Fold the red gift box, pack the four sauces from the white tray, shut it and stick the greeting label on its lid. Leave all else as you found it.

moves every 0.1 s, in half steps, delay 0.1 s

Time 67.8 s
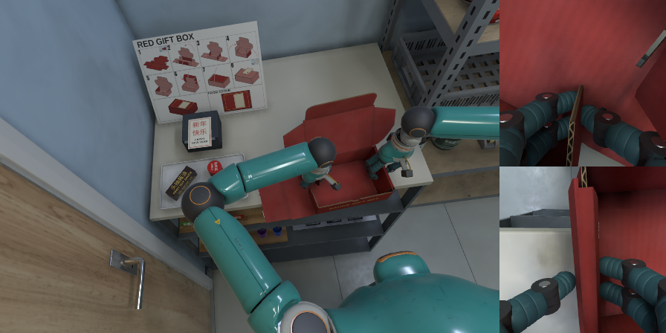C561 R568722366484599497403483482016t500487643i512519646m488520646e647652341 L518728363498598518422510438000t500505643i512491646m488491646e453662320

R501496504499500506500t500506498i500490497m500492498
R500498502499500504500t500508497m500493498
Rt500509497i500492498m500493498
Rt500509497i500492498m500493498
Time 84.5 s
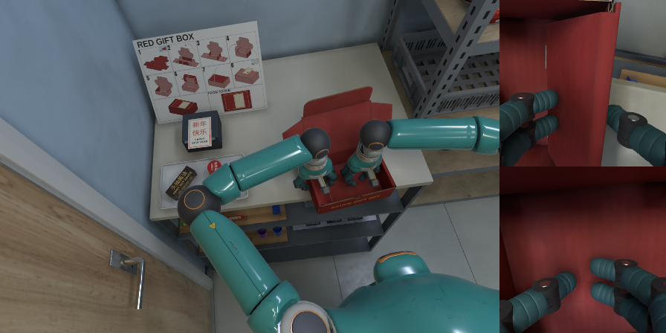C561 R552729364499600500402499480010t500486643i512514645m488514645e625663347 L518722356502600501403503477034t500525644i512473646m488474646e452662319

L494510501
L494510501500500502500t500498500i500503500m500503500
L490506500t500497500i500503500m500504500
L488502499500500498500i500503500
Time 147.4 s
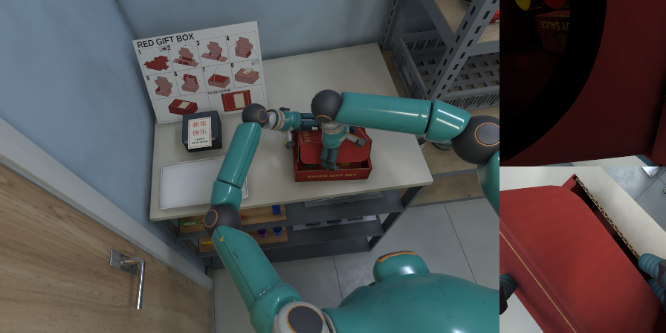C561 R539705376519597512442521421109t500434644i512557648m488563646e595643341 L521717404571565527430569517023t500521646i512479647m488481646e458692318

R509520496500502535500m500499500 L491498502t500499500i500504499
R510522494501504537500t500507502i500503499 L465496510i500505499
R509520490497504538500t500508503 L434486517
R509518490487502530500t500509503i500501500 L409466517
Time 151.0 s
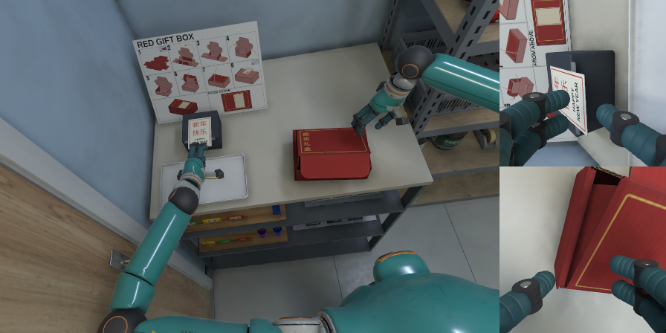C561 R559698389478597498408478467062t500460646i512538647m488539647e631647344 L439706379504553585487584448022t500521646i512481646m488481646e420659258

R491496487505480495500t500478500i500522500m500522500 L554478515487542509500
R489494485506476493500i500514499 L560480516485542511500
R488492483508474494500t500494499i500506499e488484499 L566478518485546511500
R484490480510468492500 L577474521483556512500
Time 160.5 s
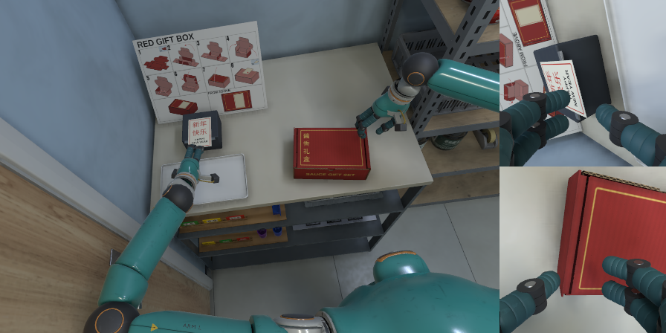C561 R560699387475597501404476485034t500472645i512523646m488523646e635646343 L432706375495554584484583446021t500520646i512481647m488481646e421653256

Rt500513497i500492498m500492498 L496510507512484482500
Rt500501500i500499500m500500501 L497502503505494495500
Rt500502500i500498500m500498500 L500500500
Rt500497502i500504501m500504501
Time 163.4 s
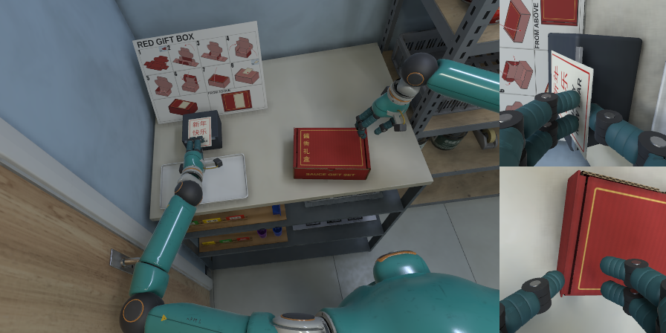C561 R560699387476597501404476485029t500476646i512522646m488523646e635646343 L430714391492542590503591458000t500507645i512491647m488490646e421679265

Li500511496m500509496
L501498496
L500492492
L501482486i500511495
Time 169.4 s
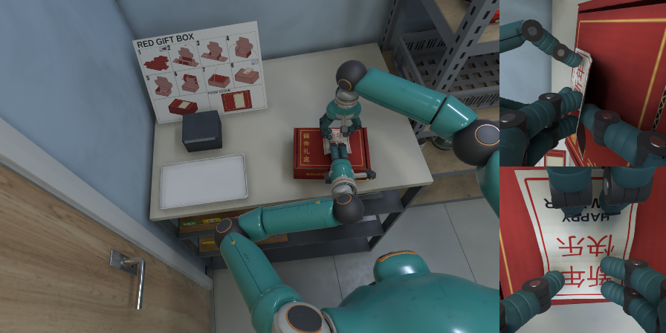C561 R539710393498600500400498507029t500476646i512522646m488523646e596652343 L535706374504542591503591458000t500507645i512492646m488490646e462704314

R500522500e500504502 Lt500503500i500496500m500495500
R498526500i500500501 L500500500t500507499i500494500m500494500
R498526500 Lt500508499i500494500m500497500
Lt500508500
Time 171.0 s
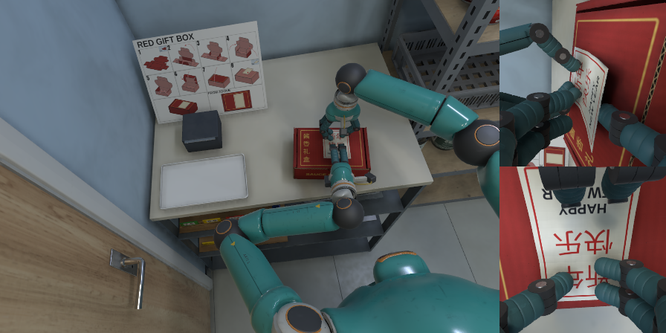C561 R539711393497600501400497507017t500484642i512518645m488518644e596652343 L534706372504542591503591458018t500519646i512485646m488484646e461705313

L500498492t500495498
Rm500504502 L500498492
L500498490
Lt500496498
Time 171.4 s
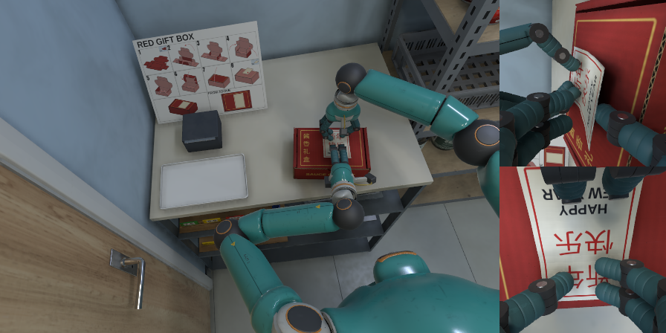C561 R539710393497600501400497507017t500484643i512518645m488518645e596652343 L534706371503542591503591458016t500518646i512485646m488484646e461705313

Rt500493503 Lt500495498
hold
hold
L499498494
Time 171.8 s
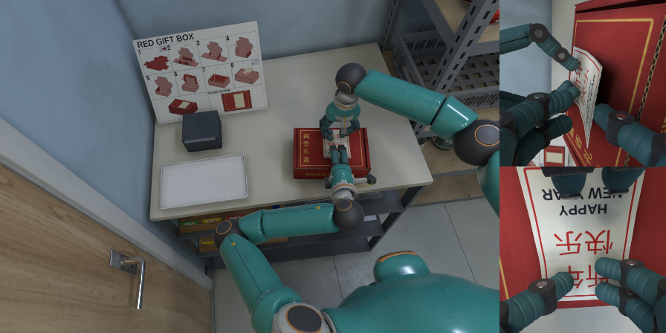C561 R539710393497600501400497507017t500484643i512518645m488518645e596652343 L534706370504542591503591458015t500516646i512485646m488484646e461705313

L500498492
L500498490
L500498492t500501500
hold
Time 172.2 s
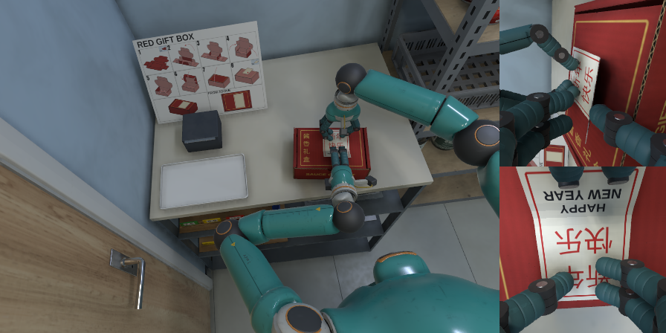C561 R539710393498600501400497507017t500484643i512519645m488518645e596652343 L534706368504542591503591458012t500514644i512485646m488484646e461706313

Lt500503501
hold
Lt500501501
hold
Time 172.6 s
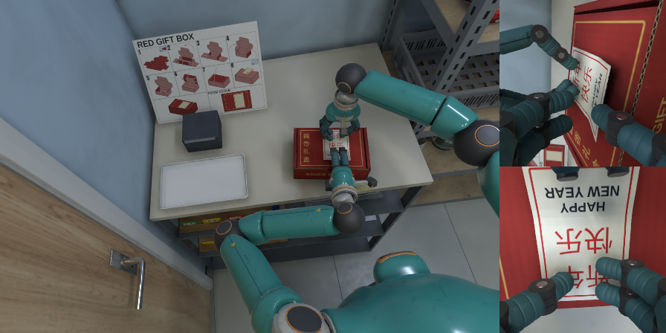C561 R539710393498600501400497507017t500484643i512519645m488518645e596652343 L534706368504542591503591458014t500516645i512485646m488484646e461706313

hold
L499502506
hold
Lt500501500
hold
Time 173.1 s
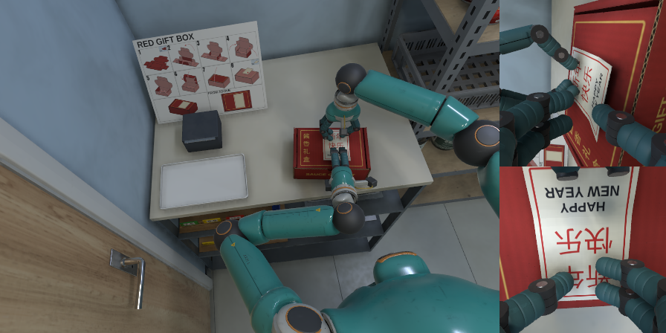C561 R539710393498600501400497507017t500484643i512519645m488518645e596652343 L534706368504542591503591458015t500517645i512485646m488484646e461706313

hold
L498502501
L499502496
L498500489
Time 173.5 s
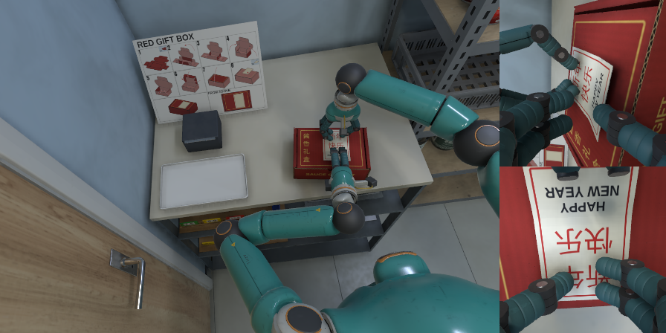C561 R539710393498600501400497507017t500484643i512519645m488518645e596652343 L534706368504542591503591458016t500517645i512485646m488484646e461706313

L498500483
L498500481t500499500
L496498481498500501500t500502500i500497500m500497500
L484492490486502505500e488478505
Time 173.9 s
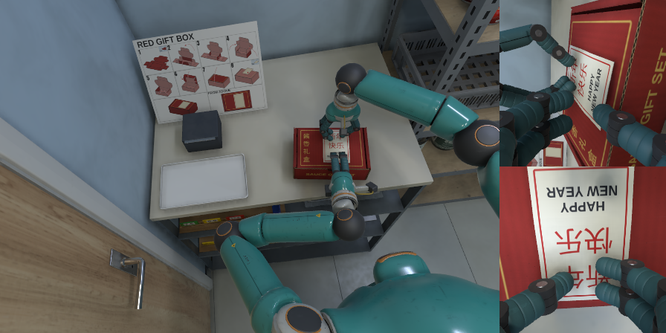C561 R539710393498600501400497507017t500484643i512519645m488518645e596652343 L533705363504544590502590456017t500518645i512483646m488483646e461707313

R502520500 L471484499475506508500t500504500i500495500m500496500e475460508
R502506499 L465480502471508509500t500504500m500496500
R503492497 L465482502471510509500t500504500i500496500m500496500
R500482482 L462480503472510512500t500504500i500496500m500496500
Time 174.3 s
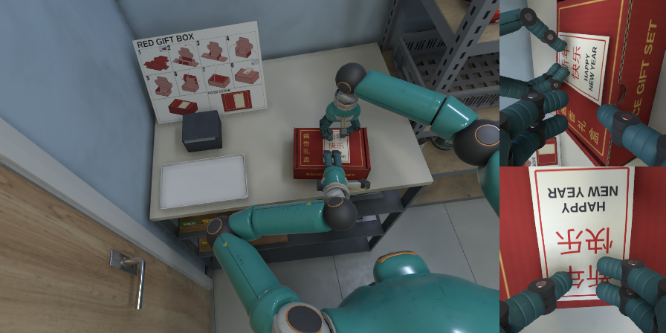C561 R539710393498600500400498507024t500480645i512521646m488520646e596651343 L527702363505560580494580440025t500522646i512479646m488479646e456698314

R500480467t500497501i500502501m500502501 L460478505472510512500t500504500i500496500m500496500e466444498
R501496461i500501500 L455480506474514512500t500505500i500495500m500495500e459444490
R499512463t500499500i500501500m500501500 L450484511476518513500e458456480
R498526475 L444486518480520514500t500505500i500495500m500495500
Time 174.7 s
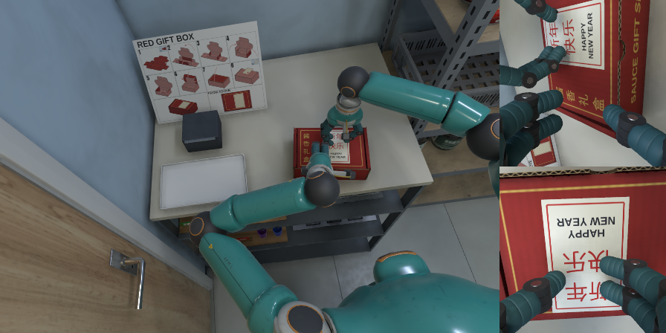C561 R539709385498600500400498507028t500477646i512522647m488522647e602648344 L517698364506575566480566427036t500527646i512474646m488474646e448687312

R498528489 L439482522482522514500t500504500i500496500
R501526496 L440486520482524516500t500505500i500494500m500494500
R499520498498500500500 L437486522484524517500m500496500
R499506498 L437486524484524517500t500505500i500494500m500494500
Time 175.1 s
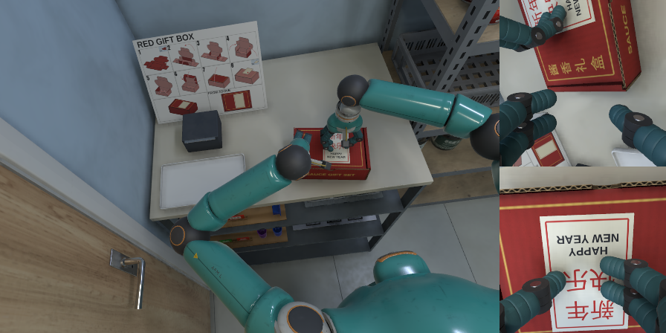C561 R539710384498600501400498507028t500477645i512522647m488523646e603649344 L503693368507584554459552425046t500532646i512469646m488469646e440679306

R499492494 L439484524484524517500i500496500m500496500
R498482481t500499501 L439482524484524517500t500506500i500494500m500494500
R499480469500500500500 L439480522484522517500t500504500i500496500m500496500
R499494461e516482500 L440484520484524517500t500506500i500494500m500494500e496464499
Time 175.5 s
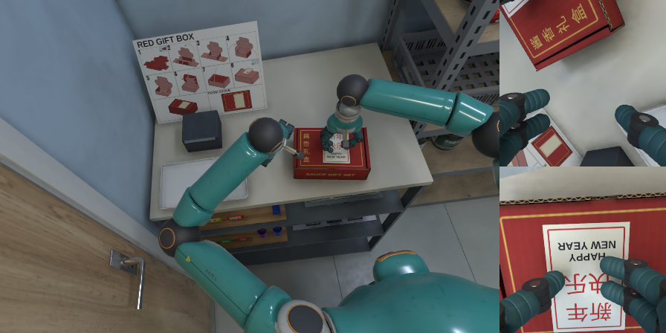C561 R538707380498600500400498507029t500476646i512522647m488523646e605647344 L489690373505591542441536428057t500538646i512463646m488463646e438672305

R499512463e515490499 L444486519484522515500e495456497
R500524475 L464492514489514510500e497468497
R500528490 L488498505
R499526496
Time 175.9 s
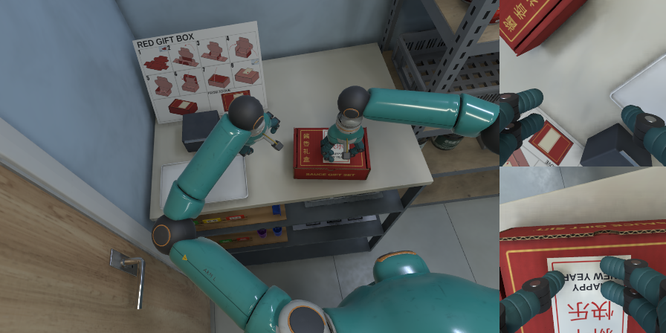C561 R538711374498600501400498507029t500477645i512522647m488523646e607646344 L481688376502594534431526433065t500542646i512459646m488459646e437666304

hold
R498506500
R498490500t500498500i500502500m500502500
R499474498
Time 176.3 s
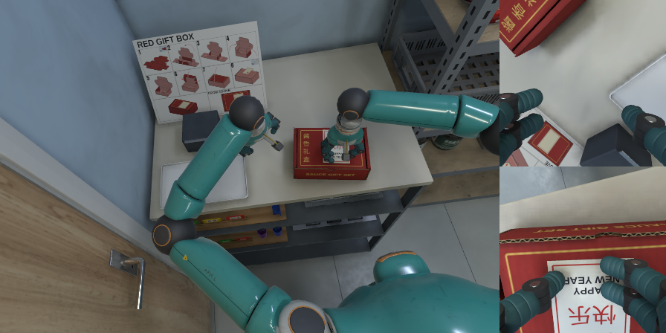C561 R538709374499600500400499507031t500476645i512523647m488523646e607646344 L481688376502594534431526433065t500542646i512459646m488459646e437666305

R507460498501500502500t500496500i500504500m500504500
R529458492503500503500
R550460487507500506500t500496500i500504500m500504500
R567464487508500508500t500497500i500503500m500503500e590466493
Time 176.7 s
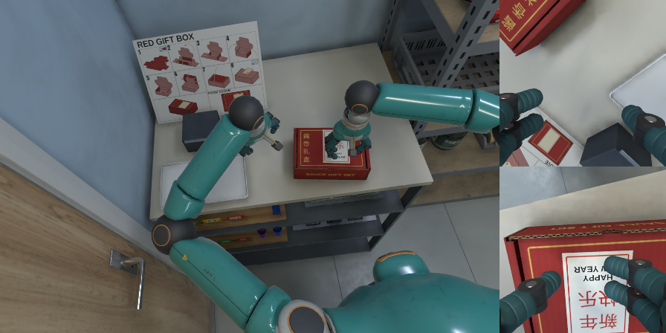C561 R544701372496600503400496507037t500472645i512527647m488527646e616641344 L481688376502594534431526433065t500542646i512459646m488459646e437666304

R576468485510500509500t500496500i500504500m500504500e598468486
R578470482510500509500t500496500i500504500m500504500e601476481
R578470482510500509500t500496500i500504500m500504500e598484476
R578472484510500509500t500496500i500504500m500504500e594484469
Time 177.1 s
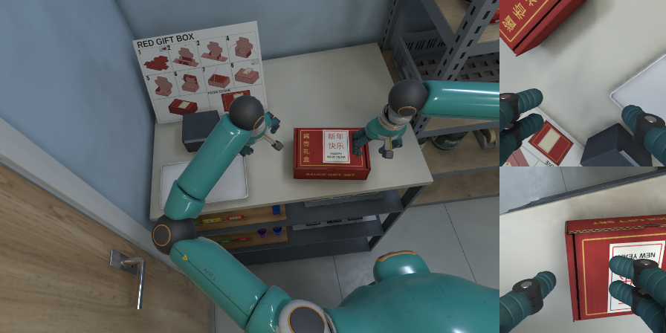C561 R561694369489599512401488506046t500468645i512531647m488531646e638635339 L481688376502594534431526433065t500542646i512459646m488459646e437666304

R576472485508500508500t500496500i500504500m500504500
R563476486507500506500i500504500m500504500
R548484489505500503500t500498500
R524492495
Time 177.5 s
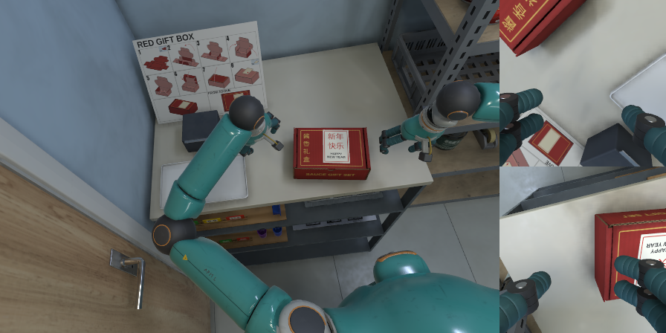C561 R574688365484597518402483505054t500464645i512535647m488535646e655633332 L481688376502594534431526433065t500542646i512459646m488459646e437666304

Rt500499500
hold
hold
hold
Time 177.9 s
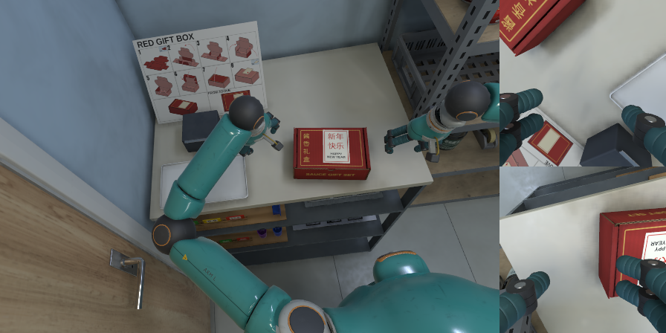C561 R575688365484597518402483505055t500463645i512536647m488536646e655633332 L481688376502594534431526433065t500542646i512459646m488459646e437666304

hold
L500500498
hold
hold
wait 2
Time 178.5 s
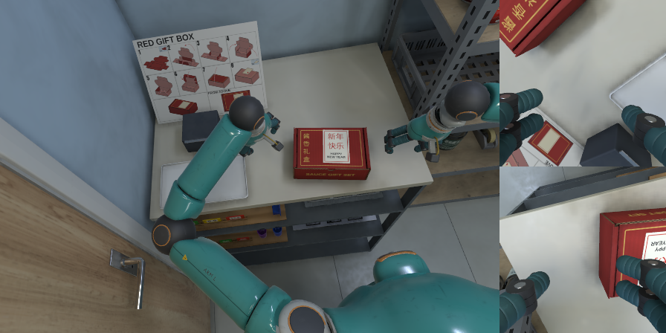C561 R575688366484597518402483505055t500463645i512536647m488536646e655633332 L481688376502594534431526433065t500542646i512459646m488459646e437666304

hold
hold
hold
hold
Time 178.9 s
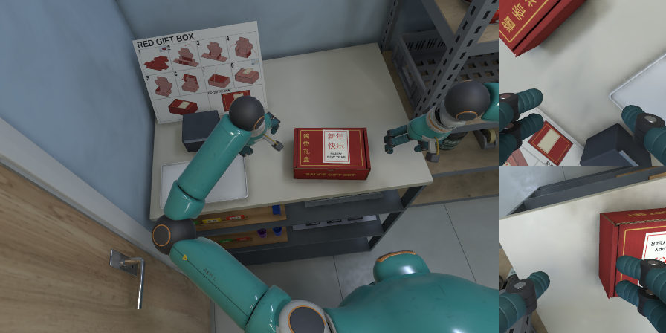C561 R575688366484597518402483505055t500463645i512536647m488536646e655633332 L481688376502594534431526433065t500542646i512459646m488459646e437666304

hold
hold
hold
hold
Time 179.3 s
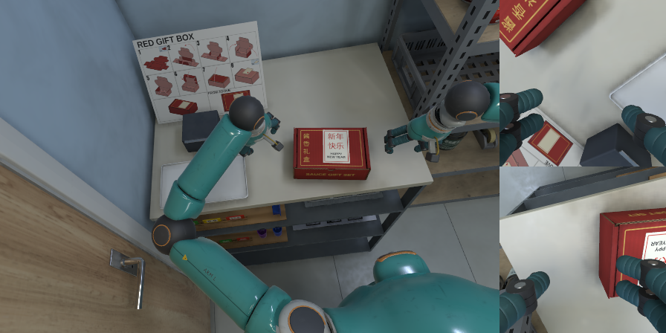C561 R575688366484597518402483505055t500463645i512536647m488536646e655633332 L481688376502594534431526433065t500542646i512459646m488459646e437666304

done
